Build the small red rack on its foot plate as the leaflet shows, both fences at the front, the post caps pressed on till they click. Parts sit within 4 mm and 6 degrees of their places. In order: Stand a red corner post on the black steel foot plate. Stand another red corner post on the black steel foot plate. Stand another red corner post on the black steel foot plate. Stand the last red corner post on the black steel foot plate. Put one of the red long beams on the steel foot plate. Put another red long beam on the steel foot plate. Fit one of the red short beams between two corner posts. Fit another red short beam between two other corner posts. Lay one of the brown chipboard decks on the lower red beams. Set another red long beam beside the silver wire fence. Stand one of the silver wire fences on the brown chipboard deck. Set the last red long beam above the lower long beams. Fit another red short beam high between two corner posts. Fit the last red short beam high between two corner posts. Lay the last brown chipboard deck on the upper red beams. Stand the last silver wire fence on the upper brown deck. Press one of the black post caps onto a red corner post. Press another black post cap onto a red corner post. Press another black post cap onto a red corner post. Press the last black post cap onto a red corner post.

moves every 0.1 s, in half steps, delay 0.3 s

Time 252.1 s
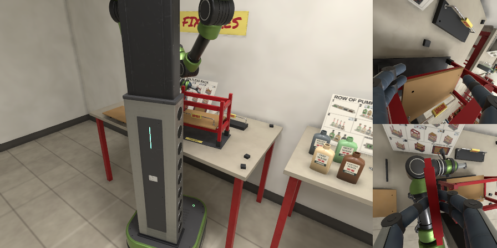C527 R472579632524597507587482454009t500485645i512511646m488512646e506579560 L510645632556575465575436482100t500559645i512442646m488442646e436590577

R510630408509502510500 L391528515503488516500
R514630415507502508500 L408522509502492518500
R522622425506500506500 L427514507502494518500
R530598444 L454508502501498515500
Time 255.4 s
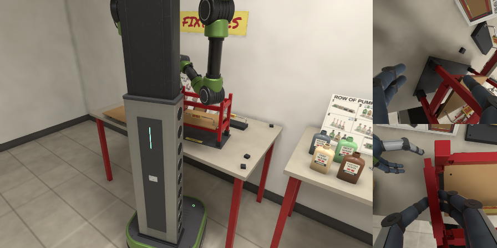C527 R485621603512597521592497460009t500485645i512511646m488512646e533594512 L477655638551582474584446491100t500559645i512442646m488442646e428591572

R503500491500510500500
R508500491502518499500
R512500492504522499500
R510502492506520498500
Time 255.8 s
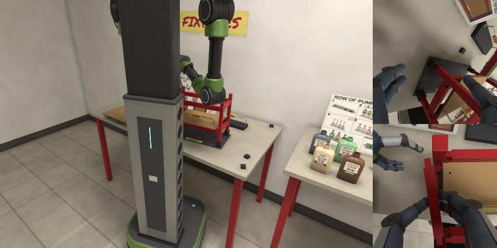C527 R485621601512597521591497459009t500485645i512511646m488512646e533594511 L477655638551582474584446491100t500559645i512442646m488442646e428591572

R508506493509512495500
R505510496509506495500
R504512501
R504512505
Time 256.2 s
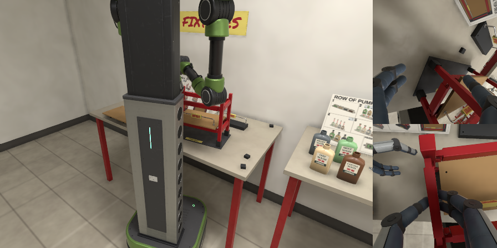C527 R486621600516596522587497450009t500485645i512511646m488512646e535594509 L477655638551582474584446491100t500559645i512442646m488442646e428591572

R503512503500500500500
R501512502497500503500
R502514499495500504500
R501514497495500504500
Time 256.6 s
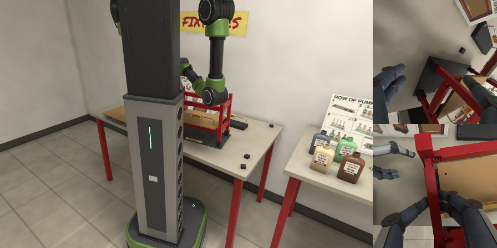C527 R487624601517595524586497449009t500485645i512511646m488512646e535594508 L477655638551582474584446491100t500559645i512442646m488442646e428591572

R501514497495500504500
R499512498495500504500
hold
hold
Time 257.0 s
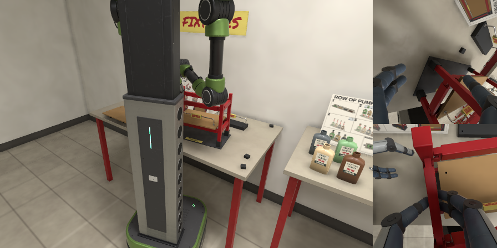C527 R487626601515596522586498449009t500485645i512511646m488512646e535594508 L477655638551582474584446491100t500559645i512442646m488442646e428591572

hold
R499498498
hold
hold
hold
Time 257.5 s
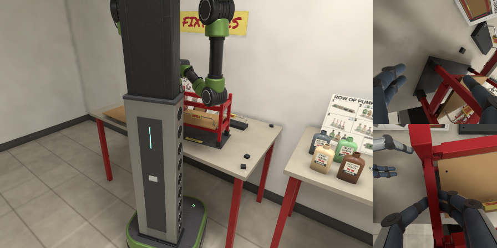C527 R487626601514597520586498449009t500484645i512510646m488511646e535594508 L477655638551582474584446491100t500559645i512442646m488442646e428591572

R501502497t500522490i500478489m500480490
R501504497t500510496i500490496m500490496
Rt500499500i500501500m500501500
Rt500499500i500502500m500502500
Rt500498500i500503500m500503500
R501498497t500497500i500503500m500503500
R501482497t500490500i500513500m500511500
R501462497t500482500i500520500m500518501
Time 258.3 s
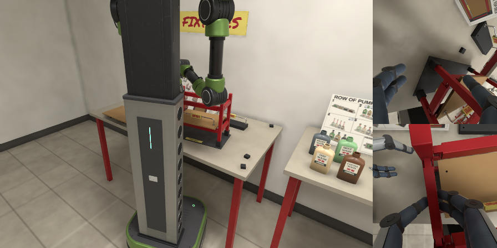C527 R487627601514597520586498449014t500482645i512513647m488514646e535594508 L477655638551582474584446491100t500559645i512442646m488442646e428591572

R499434498t500477500i500525500m500525501
R502414506t500474500i500527500m500527500 L496498495503500503500
R515424539496492499500t500474500i500527500m500528500 L474500479513504515500
R533448580491484499500t500484500 L449504462526508527500
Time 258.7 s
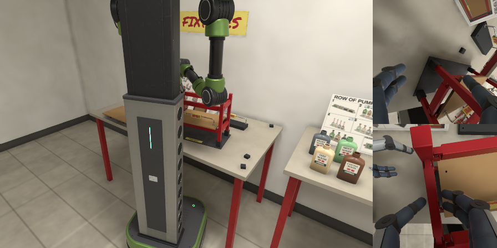C527 R487624601514597520586498449041t500469645i512527647m488526647e534594509 L477655638551582474584446491100t500559645i512442646m488442646e428591572

R544474614487476500500 L429506452533512535500
R550494631486474503500 L420508451534512539500
R545514637487472504500t500499500 L420508455532512538500
R540530634487472506500 L422510461528510535500
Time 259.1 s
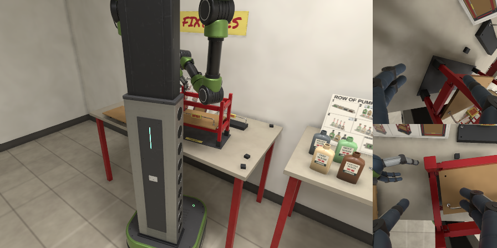C527 R490613609514597518589496454097t500442646i512556647m488556647e528594521 L472656635542588480588454485100t500559645i512442646m488442646e427593563

R530538616490476508500 L434508467524510528500
R520536592494482506500 L449508475517508520500
R511526558497488505500 L467504483511504513500
hold
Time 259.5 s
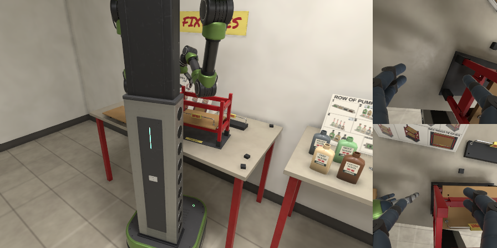C527 R496616630509599512595495468099t500441646i512557647m488558647e526590542 L459658628523597494593477473100t500559645i512442646m488442646e426594549

hold
hold
hold
hold
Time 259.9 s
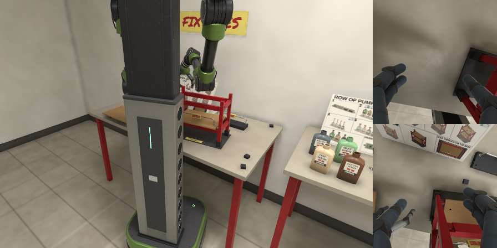C527 R498620640506599510597497475100t500441646i512557647m488558647e526588548 L453659626516599500594485470100t500559645i512442646m488442646e426594545

B500502500
B499506498
B498512496
B497519493
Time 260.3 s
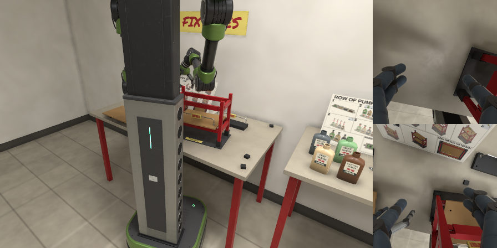C527 R498620640505599510597497475100t500441646i512557647m488558647e525588548 L453658626515599500594485470100t500559645i512442646m488442646e426594546

B496526491
B495533489
B494538488
B494543486
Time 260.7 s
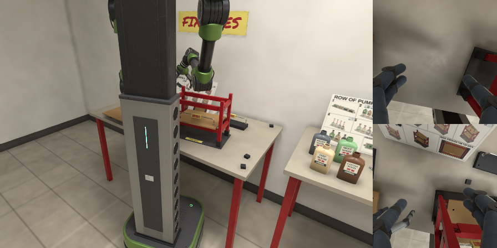C527 R493620641505599510596498473100t500441646i512557647m488558647e518588548 L448658627515599500594486468100t500559645i512442646m488442646e419594548

B493548484
B492553482
B492556481
B492560481
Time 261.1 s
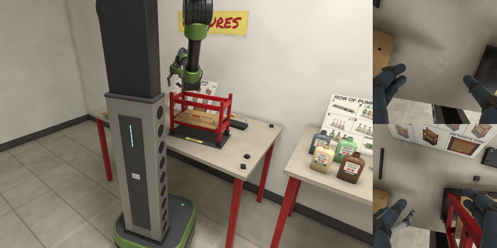C527 R480620643506599510595497469100t500441646i512557647m488558647e502588550 L434658631515599499592486464100t500559645i512442646m488442646e402594553

B491563480
B491564479
B491565478
B491566478
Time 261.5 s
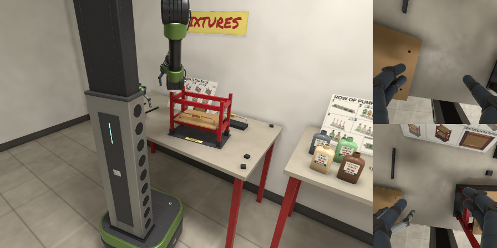C527 R462620647507599509593497463100t500441646i512557647m488558647e478588553 L416658638515599498590485458100t500559645i512442646m488442646e379594562

B490566478
B490565478
B491564479
B492562480
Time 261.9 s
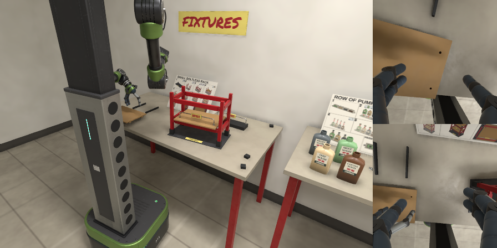C527 R442620653507599509590497457100t500441646i512557647m488558647e452588557 L396659647515599497587485453100t500559645i512442646m488442646e354594573

B492559480
B492555481
B492551483
B493547485
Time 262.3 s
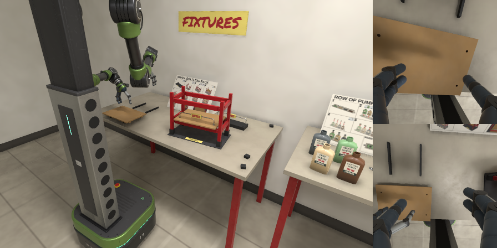C527 R424620660508599508588497452100t500441646i512557647m488558647e428588564 L377659657515599496584485447100t500559645i512442646m488442646e331594586

B494542486
B495536488
B495530490
B496524492
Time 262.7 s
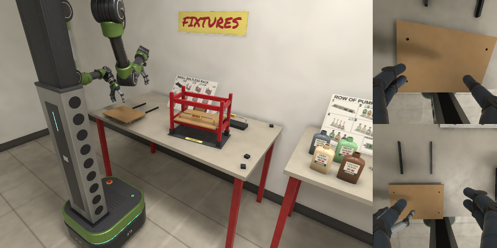C527 R410620665508599508585497448100t500441646i512557647m488558647e410588569 L363658665515599495581485443100t500559645i512442646m488442646e314594596

B497517494
B499511497
hold
hold
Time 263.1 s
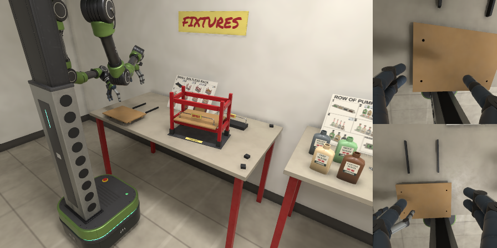C527 R403620669509599508584497445100t500441646i512557647m488558647e401588572 L356659669515599495580485441100t500559645i512442646m488442646e305594601

hold
hold
hold
hold
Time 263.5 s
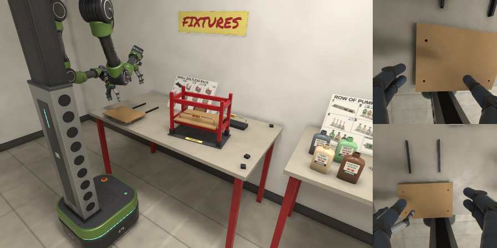C527 R403620669508599508584497445100t500441646i512557647m488558647e400588573 L356659670514599495579485441100t500559645i512442646m488442646e304594602

R496520480501500504500 L499504498
R496544461503502508500 L499508498
R496574436504502511500 L501514497
R492594418504502513500 L499518498
